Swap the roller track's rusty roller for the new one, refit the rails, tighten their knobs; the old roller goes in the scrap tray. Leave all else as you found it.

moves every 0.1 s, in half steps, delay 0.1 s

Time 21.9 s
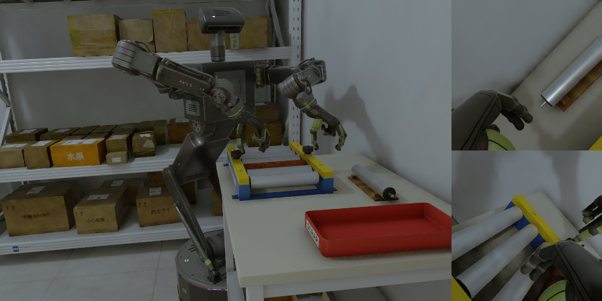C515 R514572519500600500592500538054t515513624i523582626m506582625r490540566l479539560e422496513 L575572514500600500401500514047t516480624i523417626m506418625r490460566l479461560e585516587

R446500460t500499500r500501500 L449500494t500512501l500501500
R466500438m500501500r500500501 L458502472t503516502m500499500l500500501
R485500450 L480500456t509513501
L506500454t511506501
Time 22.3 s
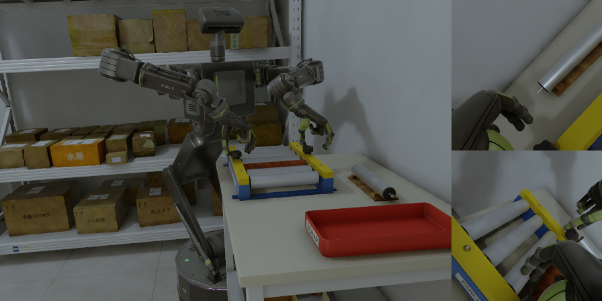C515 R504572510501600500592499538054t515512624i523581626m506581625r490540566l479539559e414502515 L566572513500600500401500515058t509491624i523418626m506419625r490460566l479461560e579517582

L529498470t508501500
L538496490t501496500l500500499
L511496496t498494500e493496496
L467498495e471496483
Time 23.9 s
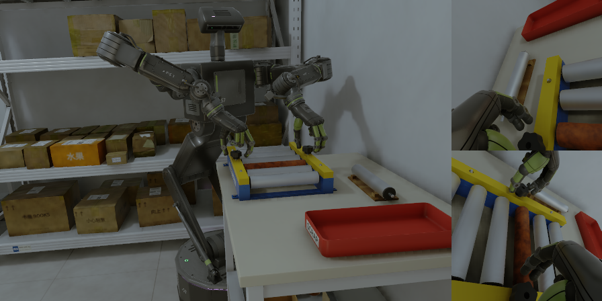C515 R504573509500600500591501459054t515512624i523581626m506581625r490540566l479539559e415490519 L562572513500600500443500582054t515487625i523418626m506419625r490460566l478461559e595515596

R504496502501570498500 L501498503500570500500e531504536
R504498502501578498500 L501498503500576500500
R503498504501582498500 L503498504500580500500e524502532
R503496504498562499500 L503498504499560502500
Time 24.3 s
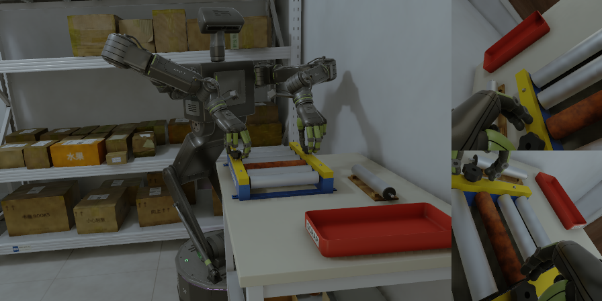C515 R504572508500600501557500418054t515512624i523581626m506581625r490540566l479539559e425488515 L561572512500600501493499600054t515487625i523418626m506419625r490460566l478461559e601516603

L502496501497528501500
R499498502500506500500
hold
hold
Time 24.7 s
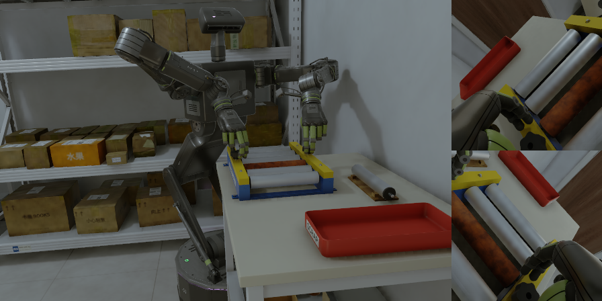C515 R504572508500600500539500408054t515512624i523581626m506581625r490540566l479539559e429487514 L562572512500600500514500599054t515487625i523418626m506419625r490460566l478461559e602517604

hold
L503500504
R500500500 L503500504
L502500505
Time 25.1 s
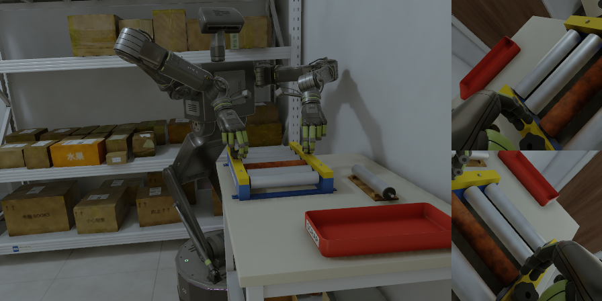C515 R504572508500600500539500408054t515512624i523581626m506581625r490540566l479539559e429487514 L562572512500600500513500599054t515487625i523418626m506419625r490460566l478461559e602517604

hold
hold
Rt500502500i500499500m500499500 Li500501500m500501500
R499498502t500512500i500488500m500488500 L501500503t500489500i500512500m500512500
Rt500512500
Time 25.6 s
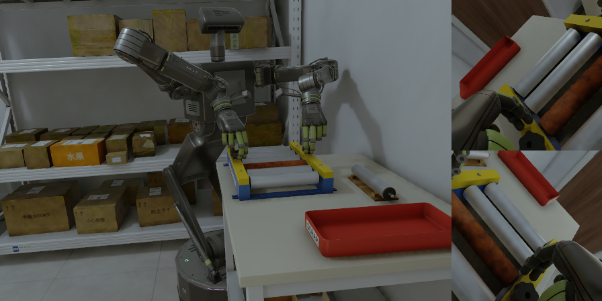C515 R504573508500600500539500408052t515513624i523580626m506581625r490540566l479539559e429487514 L562573513500600500513500599053t515487625i523419626m506420625r490460566l478461559e602517604

R497498501t500511500i500487500m500488500 Lt500489500i500513500m500512500
R497496501t500509500 L500498504t500493500
Rt500497500i500495500m500498500 Lt500501500i500506500m500505500
Rt500507498i500496498m500496498r500500499l500500499 Lt501492498i500505498m500504498r500500499
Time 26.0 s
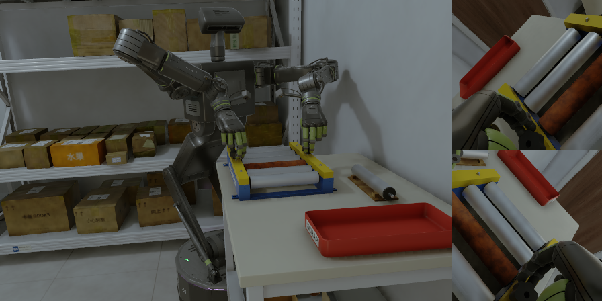C515 R504573508500600500539500408031t515523625i524568626m506569626r490540566l479539559e429487514 L562573513500600500513500599031t515477625i524431626m506432626r490460566l478461559e602517605

R499496502t501517495i499492497m500492496r500500497l500500497 L499498502t501482495i499510497m500508496r500500497l501500498
R500494504500494500500t502526493i498490497m499490496 L500496504500494500500t502475492i498512496m500510495
R498494504500458500500t502524493i498490497r500500497 L500494504500466500500t502475492r500500497l501499497e494506490
R499496502499422502500t502524493i498488497m500489496r500500497l501500498e428512522 L499494502500436500500t503475492i498514496m499512496r500500497
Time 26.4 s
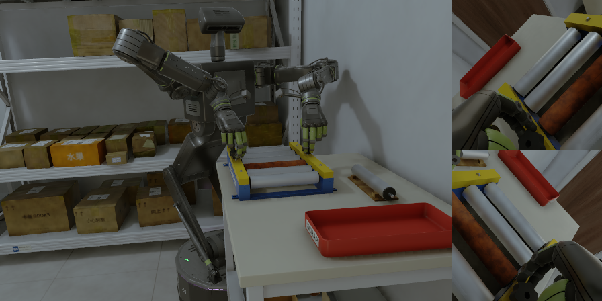C515 R504572508500600500544500410028t515524624i524567625m506568625r490540564l479539557e424488515 L562573513500600500508500600028t515475624i524433626m507433625r490460563l479461558e602518604

R497496501497416501500m500488496r500500497l501501498 L499492502500430500500r500500497l501500498
R497496501500428500500r500500497l501501498 L499492502500440500500t503476493r500500497l500500498
R497498501500438500500r500500497l500500498 L499494502500448500500
R497498501500442500500 L499494502499450502500r500499497l500500498
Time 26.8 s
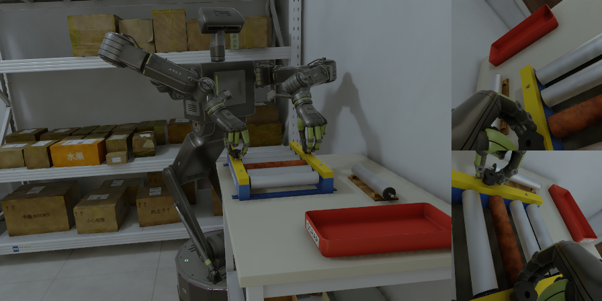C515 R504572508500600501586501449028t516525624i524567625m506568625r490540560l479540554e415488520 L562573513500600500462500592027t515475624i524433626m506433625r490460560l479460555e597517598

R497496501497450501500t500522493i498487496r500501497l500500498 L499492502499458502500
R499496497497458501500e516478504 L499494502500466500500l500499498
R500496496498462499500 L499494502500468500500
R499498497498462499500r499501499l500501499 L499494502500466500500t503477493i498513496m500511496r499499499
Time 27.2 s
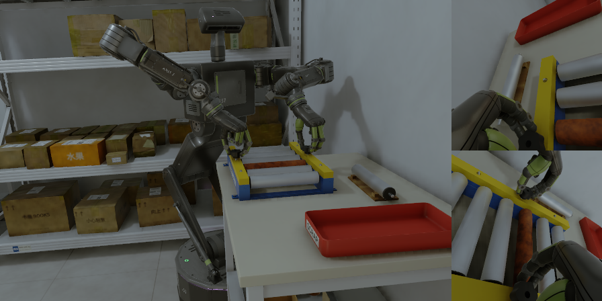C515 R504572508499600500598501482028t517524624i524567625m506568625r490541557l479540552e416485521 L562573513500600500436500577027t515476624i524433626m506433625r490459558l479460553e593517593

R499498497500460500500 L499494502500468500500
R499498497499454502500 L499494502500462500500r500499499l500499499
R499498497499438502500t498522493r500501499l500501499 L499494502500448500500e459490466
R499498497499426502500 L499494502500438500500e448482460
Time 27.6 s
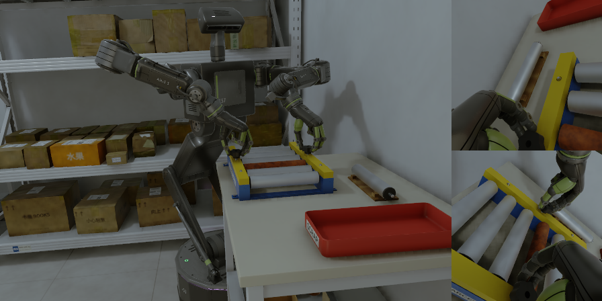C515 R504572508499600500599501516028t517525624i524567625m506568625r490541557l478541552e413498517 L562573513500600500417500555027t514476624i524433626m506433625r490458557l478459552e587517588

R499498497500412500500 L499494502500428500500t504477494r499499499
R501498498500398500500 L499492502500416500500
R501496498500418500500e567494473 L499494502500410500500
R503492499500462500500 L498498504501408503500
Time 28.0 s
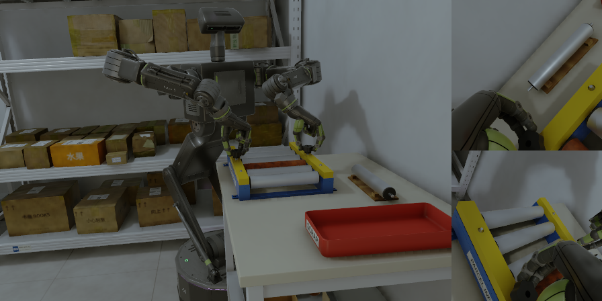C515 R504572508500600500568500573028t516525624i524568625m506568626r490542556l478542551e424501510 L562572513500600500400500502027t515476625i524433626m506433625r490458556l478458551e573518579

Re516484499 L498498504501430503500
L498496504500468500500
Lt503479493r500499500
R503494499 L499496502m500510496
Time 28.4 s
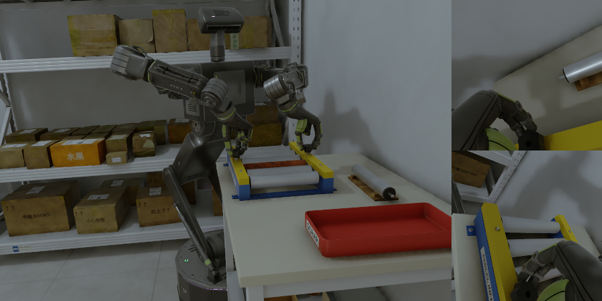C515 R504571508500600501561500579028t516525624i524568625m506569626r490542556l478542551e426499510 L562571513500600500407500462027t515476625i524433626m506433625r489457556l478458551e565520575

Lt503479494
Lt503477493m500511496
Lt503476493i497514496m500512496
R503488499498508499500t498519495r500501500 L499488502500506500500t503477493m500511496
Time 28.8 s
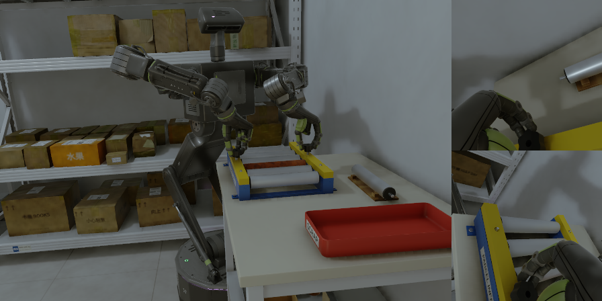C515 R504571508500600501561500579028t516525624i524568625m506569626r490542556l478542551e426499510 L562571513500600500407500462027t516476624i524433626m506433625r490457556l478458551e565520575

R503474499498520499500 L501474503500516500500
R501466498500530500500t498518495i498487497 L507468504499526502500t502478494i498513496
R499470502500534500500i499490498m500489496 L517474506500532500500
R502474505500538500500t503520495 L529484510500534500500e546482523
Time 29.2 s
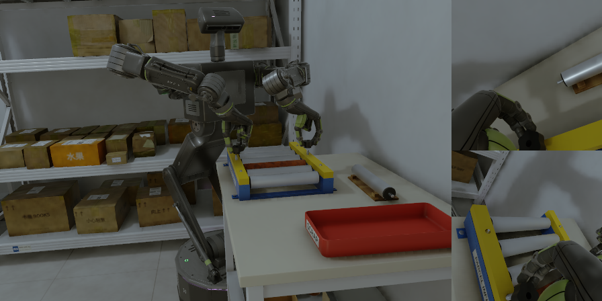C515 R504566507500600500573500568028t512524624i523565625m506568625r490543556l478542551e421497513 L563567513500600500403500475028t517476624i523433626m506434625r490457556l478458551e571516578

R502478505500540500500 L538496510500534500500t501479494m500509496e549486527
R501482503500538500500 L541502512500534500500e550490530
R499482502500538500500 L541506512500534500500
R499482502498540499500 L542504510500534500500
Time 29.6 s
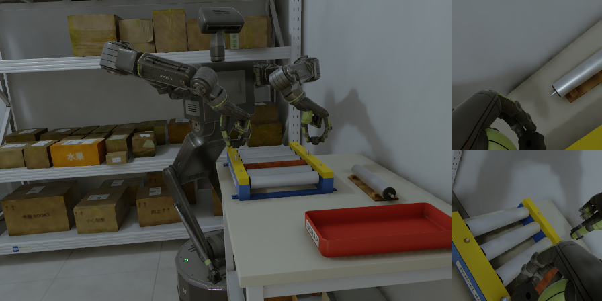C515 R504563507500600500589500545028t512524624i524565626m506568625r490543556l478542551e415495517 L571566515500600500400500501028t516476624i523433625m506434625r490457556l478458551e582514584

R500482504498538499500t504520495i498491497 L542504510500534500500
R500484504500534500500 L544506511500534500500
R501486503500528500500 L546510512500534500500t500479494i499512497m500509497
R501490503500518500500 L538516510500528500500
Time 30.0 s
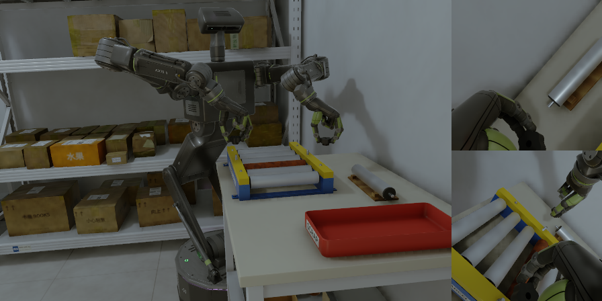C515 R504560508500600500598500519028t513524624i524565625m506568625r490543556l478542551e411491521 L580568516500600500404500527028t516476624i523433625m506434625r490457556l478458551e592514593

R501494503500508500500 L521520506500520500500
L509516504500512500500
hold
hold
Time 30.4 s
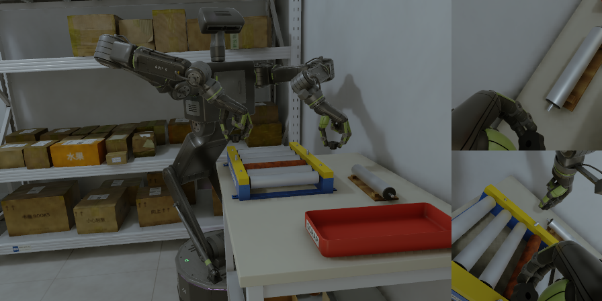C515 R504559507500600500599500513028t514524624i524565625m506568625r490543556l478542551e411490521 L584572517500600501408500539028t515476624i524433626m507433625r490457556l478458551e596516596

Rt504520495
hold
hold
hold
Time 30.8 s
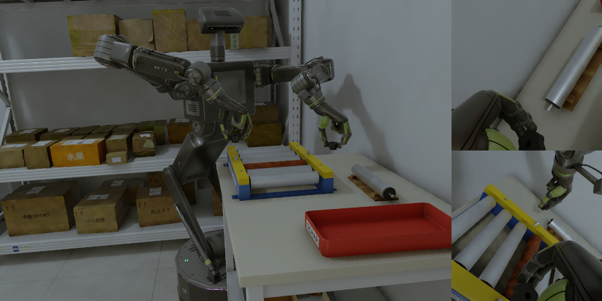C515 R504559508500600500599500513028t515523624i524566625m506567625r490543556l478542551e411490521 L584572517500600501408500539028t515476624i524433626m507433625r490457556l478458551e596516596

L500496500
Rt501514497i499493498m500493498
hold
hold
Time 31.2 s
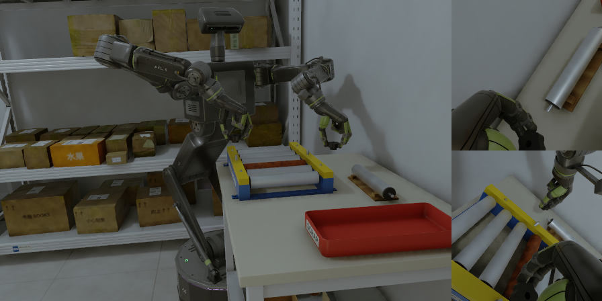C515 R504559507500600500599500513028t515523624i524566625m506567625r490543556l478542551e411490521 L584572517500600501408500539028t515476624i524433626m507433625r490457556l478458551e595516596

R464502500500512500500 L501526503
R433506495500522500500 L501550503e499524497
R437506497500520500500t502515496m500493497e431552530 L498548504e497520496
R453504499500514500500t502518496i499492498m500492497e449560521 L499528502
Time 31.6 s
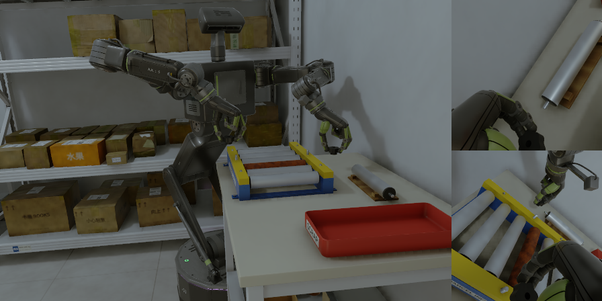C515 R495560507500600500600500503029t515523624i524566625m506567625r490543556l478542551e400497526 L584579517500600501408500539028t515476624i524433626m507433625r490457556l478458551e595519595

R462504499500512500500t502520495i498491497m500491496e455574518 L501526503
R464502500499512502500 L502522501
R462504501499512502500i498490497 L501524503
R461504498500514500500e485674517 L499522502
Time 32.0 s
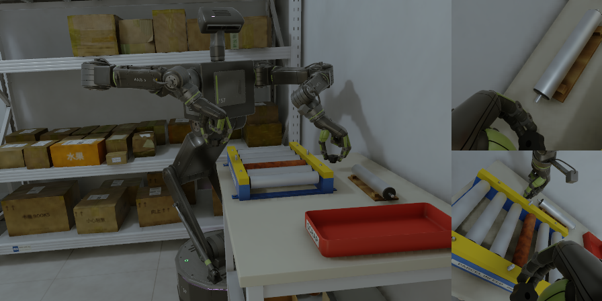C515 R487561506500600500600500494028t515523624i523566625m506567625r490543556l478542551e391519530 L584585517500600501408500539028t515476624i524433626m507433625r490457556l478458551e595522595

R449508490500524500500e502674528 L499526502
R435514478501534503500 L501526503t503479494
R443514462501530503500 L502514505
R464512451501520503500 L501502503
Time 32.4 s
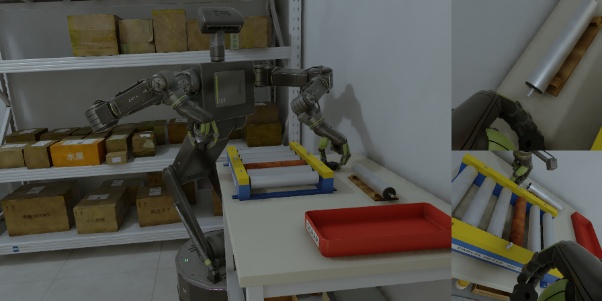C515 R475564502501600500597499475028t515523624i523566625m506567625r490543556l478542551e391548537 L584590517500600501408500539028t516476624i524433626m507434625r490457556l478458551e595525595

R493508452499506502500
R515506456499494502500
R522504460499490502500
R523502463498490499500e508442471
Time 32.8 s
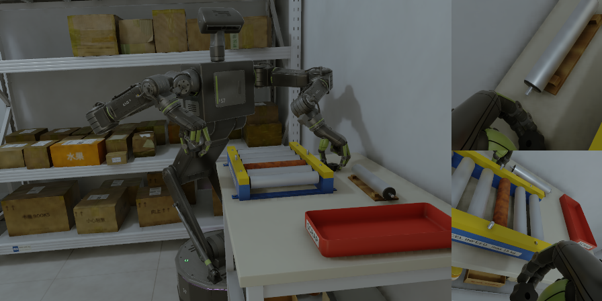C515 R475566491500600501596501473028t515523624i523566625m506567625r490543556l478542551e391539532 L584591517500600501408500539028t516476624i524433626m507434625r490457556l478458551e594525595

R521502463498492499500e519474471
R522500464498492499500e536518469
R531502466498492499500t501520495i499491498m500491497e550552467
R536502469500494500500e563560464 L501498503
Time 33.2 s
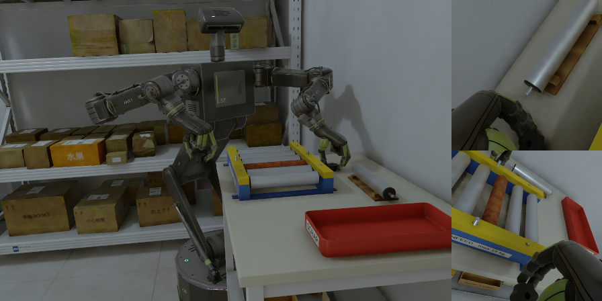C515 R480567483500600500598500479028t515523624i523566625m506567625r490543556l478542551e398540526 L584590517500600500408500539028t516476624i524433626m507434625r490457556l478458551e594525595

R536500469500494500500e561548468
R547500456498490499500
R562504439498486499500
R575506426500484500500
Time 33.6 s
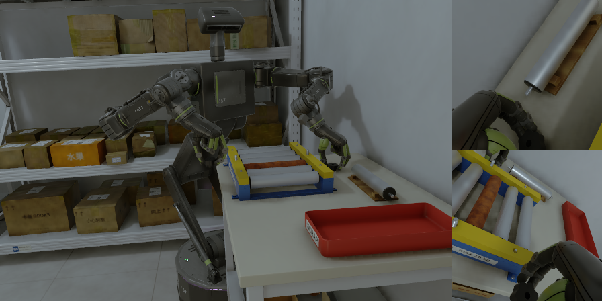C515 R489568473500600500599500486028t515524624i524566626m506567625r490543556l478542551e416549517 L584590517500600500408500539028t516476624i524433626m507434625r490457556l478458551e595525595

R580506422499484502500
R572520429497486501500
R562540439497486501500 Lt501479494i497513496
R540558460498490499500
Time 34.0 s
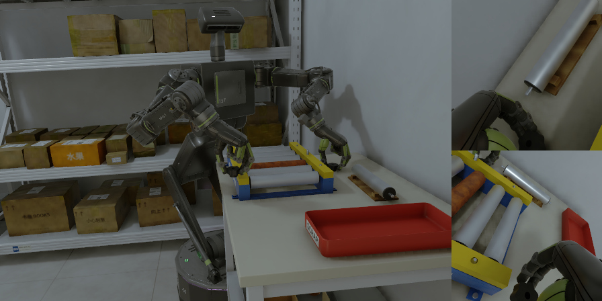C515 R506572457500600501600500498028t515524624i524566626m506567625r490543556l478542551e441548508 L584590517500600500408500539028t516476624i524433626m507434625r490457556l478458551e595525595

R515566483
R499552497
hold
hold
